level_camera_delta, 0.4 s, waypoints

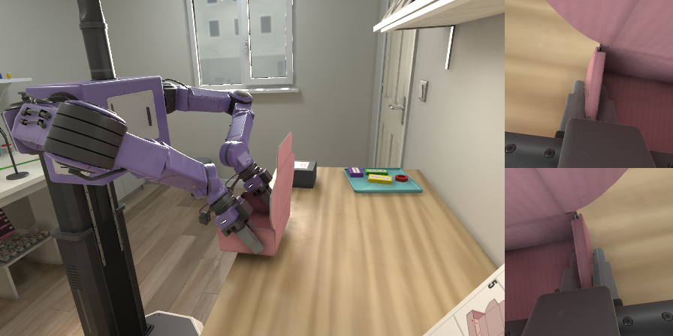R -6 436 665, 59 79 -17, -28 0 -96, 13. L 55 437 876, 59 79 -17, -28 0 -96, 13. Base. Camera 1305, -2 33 94, 100 5 0

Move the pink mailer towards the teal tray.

R500501499500500500491 L500500498500501500491 B515499435
